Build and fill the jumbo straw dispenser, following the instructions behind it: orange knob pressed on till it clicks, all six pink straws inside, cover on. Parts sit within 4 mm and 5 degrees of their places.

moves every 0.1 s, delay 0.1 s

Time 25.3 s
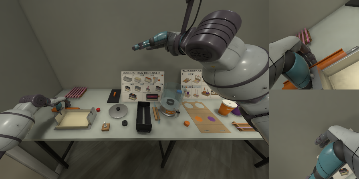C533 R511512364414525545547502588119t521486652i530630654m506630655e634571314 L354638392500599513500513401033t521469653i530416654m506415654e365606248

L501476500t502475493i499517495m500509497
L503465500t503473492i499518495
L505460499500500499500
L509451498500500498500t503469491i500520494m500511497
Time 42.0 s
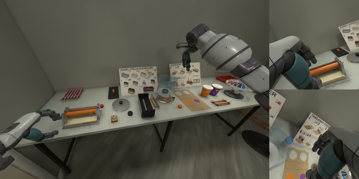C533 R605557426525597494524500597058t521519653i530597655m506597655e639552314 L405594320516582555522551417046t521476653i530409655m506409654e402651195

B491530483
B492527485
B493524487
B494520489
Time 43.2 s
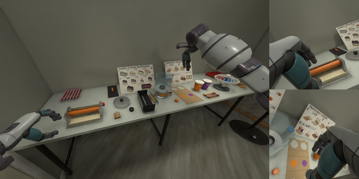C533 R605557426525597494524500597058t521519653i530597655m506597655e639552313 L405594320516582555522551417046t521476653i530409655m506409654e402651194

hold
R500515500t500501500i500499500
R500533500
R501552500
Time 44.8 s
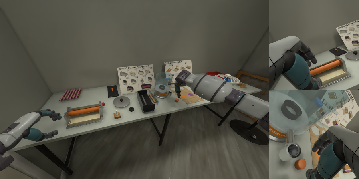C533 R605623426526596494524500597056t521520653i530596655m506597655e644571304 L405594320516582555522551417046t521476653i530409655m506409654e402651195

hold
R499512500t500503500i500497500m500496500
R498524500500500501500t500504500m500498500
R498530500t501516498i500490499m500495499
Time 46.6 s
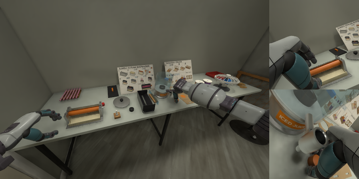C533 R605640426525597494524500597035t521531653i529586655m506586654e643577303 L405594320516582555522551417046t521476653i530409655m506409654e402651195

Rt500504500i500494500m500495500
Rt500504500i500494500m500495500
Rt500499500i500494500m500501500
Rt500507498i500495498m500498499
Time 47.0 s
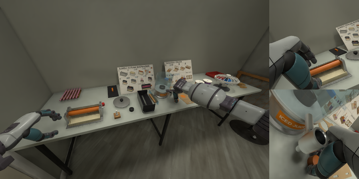C533 R605640426525597494524500597029t521532654i529580655m506583655e643577303 L405594320516582555522551417046t521476653i530409655m506409654e402651195

Rt502522494i500488496m500493498
Rt503534488i500482493m500489496
Rt502526492i500486495m500491497
Ri500485495m501489496
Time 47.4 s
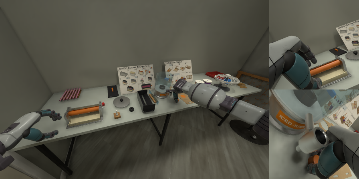C533 R605640426525597494524500597024t522536652i530578654m505583655e643577303 L405594320516582555522551417046t521476653i530409655m506409654e402651195

hold
hold
R500488500
R499476499
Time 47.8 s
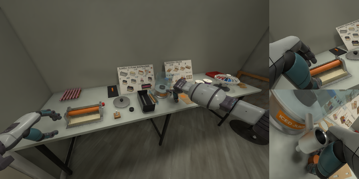C533 R604639426525597494524500597024t522536652i531577654m506583655e643577303 L405594320516582555522551417046t521476653i530409655m506409654e402651194

R496467495500500501500t502526492i499485495m501488496e506486499
R491467488500499502500t502524493
R484461478500499504500t502526492
R477457469499499506500t503530490i499482494m500487495
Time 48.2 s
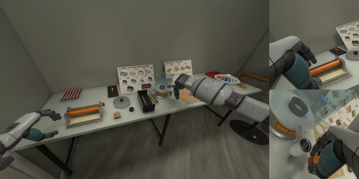C533 R601625421522597495523500597024t522536653i531577654m506583655e647571301 L405594320516582555522551417046t521476653i530409655m506409654e402651194

R473453464499500507500t503533488i499480493m500485495
R471453462499500507500t503535487i498479492m501485494
R470452462499499507500m501484494e512481490
R470453462499499508500
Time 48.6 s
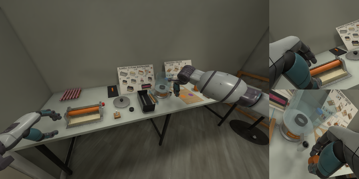C533 R590608407514599495522501598023t521537653i530576654m505583655e651566297 L405594320517582555522551417046t521476653i530409655m506409654e402651195

R467454463498499509500
R463458464497499510500
R458462466497498512500
R454468468496498515500
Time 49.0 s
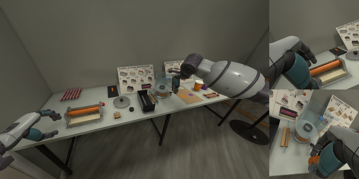C533 R573587390499600494519506598023t521537653i529576654m504583655e654560294 L405594320516582555522551417046t521476653i530409655m506409654e402651195

R449475471495498517500e493500509
R445481474494498518500e491503512
R441489478493497520500e488508514
R439496482493497521500e488514513
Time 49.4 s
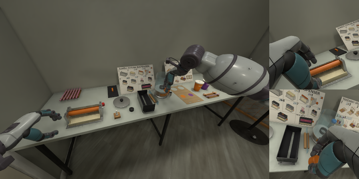C533 R549579379475596487513516598023t521537653i529576654m504583655e651561299 L405594320516582555522551417046t521476653i530409655m506409654e402651195

R437503485493497522500
R437508487492497523500
R436510488492498524500
R436511489493498523500
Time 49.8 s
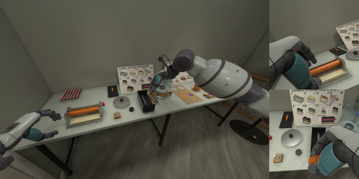C533 R522581372448582477502529596023t521537653i529576654m504583655e644570304 L405594320516582555522551417046t521476653i530409655m506409654e402651195

R436514492494498523500e479532510
R437518495494498522500
R438524499495499521500
R439529504496499520500
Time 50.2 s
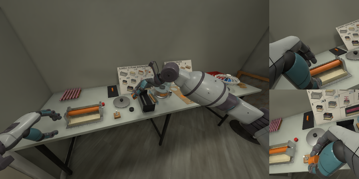C533 R498585370429564469490535593023t521537653i529576654m504583655e637580308 L405594320516582555522551417046t521476653i530409655m506409654e402651195

R441534509496500519500i500481493m502484493
R444538514496500517500
R449543519497501514500e461542501
R453546523498501512500e460538500
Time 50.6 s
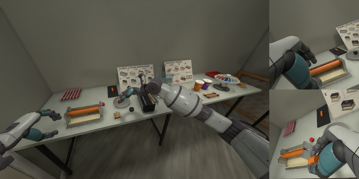C533 R474599374417543465480536591022t521537653i530576654m505583655e621599311 L405594320516582555522551417046t521476653i530409655m506409654e402651195

R457548526499502511500e459535499
R460550528499502509500
R464548529500502508500
R468543527500502507500
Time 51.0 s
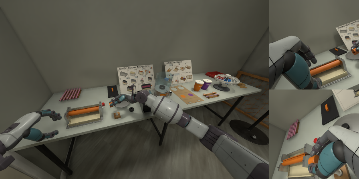C533 R456618385412530464475535590022t521537653i530576654m505583655e604614311 L405594320516582555522551417046t521476653i530409655m506409654e402651195

R476534520500502505500
R484523512
R492511506500502501500
R497504502
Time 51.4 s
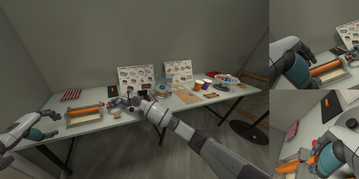C533 R447629392410524465474534590022t521537653i530576654m505583655e590621311 L405594320516582555522551417046t521476653i530409655m506409654e402651194

Rt504529490i499485495m502485494
Rt503524492i499488496m502487495
hold
R498500501500502499500
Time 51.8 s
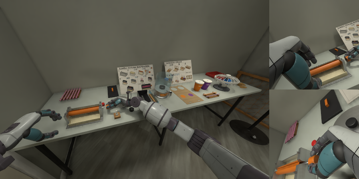C533 R447630392409524466475534591023t522536653i530576654m505583655e589622311 L405594320516582555522551417046t521476653i530409655m506409654e402651194

R496499501500504499500
R494498500500504499500
R494499498
hold
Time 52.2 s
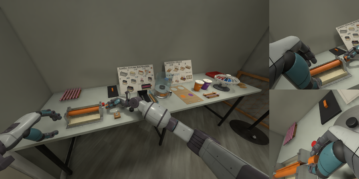C533 R445629393408525470479534592023t522536653i530576654m505583655e589622311 L405594320516582555522551417046t521476653i530409655m506409654e402651194

R499500500
hold
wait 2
R498500499
R496500499e499499502
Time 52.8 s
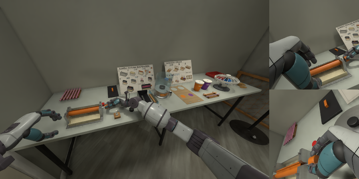C533 R444629392408525470479534592023t522536653i530576654m505583655e588622311 L405594320516582555522551417046t521476653i530409655m506409654e402651194

R494500499e498499502
R495500499e497500501
R495501498e497501500
R495501498
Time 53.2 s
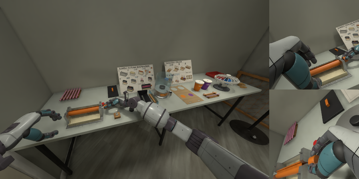C533 R442629392408525470479534592023t522536653i530576654m505583655e587622312 L405594320516582555522551417046t521476653i530409655m506409654e402651194

R493501498t503526492m501486494
R492501497t503530489i499485494m501485493
R492501498t503529490i499485495
R494501498t502526491i499487496m502486494
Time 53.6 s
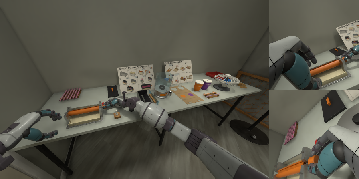C533 R440629391408525470479534592023t522536653i530576654m505582654e586622312 L405594320516582555522551417046t521476653i530409655m506409654e402651195

R495501498t502530489i499485495m502485494
R495501498t503533487i499483493m502484493
R493501498t503535486i499481493
R492501498
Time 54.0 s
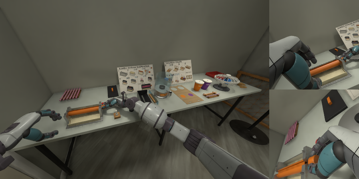C533 R438629391408525470479534592022t522536652i530576653m506583654e584623312 L405594320516582555522551417046t521476653i530409655m506409654e402651195

R491501497
R490501496
hold
R491502497i499480492m500487496
R491502497501500500500
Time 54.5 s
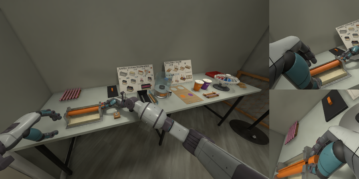C533 R437629391408525470479534592022t522536652i530576654m506583654e583623312 L405594320516582555522551417046t521476653i530409655m506409654e402651195

hold
R491502496500500500500
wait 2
R493502497
R495501498
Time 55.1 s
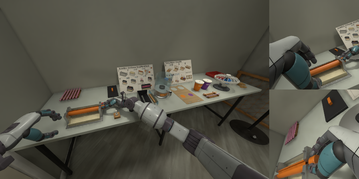C533 R438629391408525471480534592022t521537652i531576653m506583654e583623312 L405594320516582555522551417046t521476653i530409655m506409654e402651195

R497501498
R499501499
R501501499
R502500500
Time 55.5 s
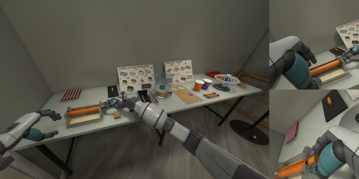C533 R439629391408525470480534592022t521537652i531576653m505584655e584623312 L405594320516582555522551417046t521476653i530409655m506409654e402651194

R504500501
R505499502t503529490i499484494m501487495
Rt503524492i499487495m501489496
Rt503526492i498485495m501488496
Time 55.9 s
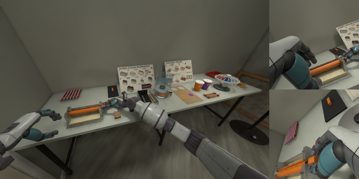C533 R440629391408525470479533592023t521537653i530576654m506584655e585623312 L405594320516582555522551417046t521476653i530409655m506409654e402651194

Rt503529490i498483494m501487495
Rt504533488i499480493m501486495
R500500500t504534486i499479491m501485494
Ri499479492
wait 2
R503500501t503529489i499482493m501487495
R504500502t501513497i499492498m500494499
R504499502t500499500i499500500m500499500
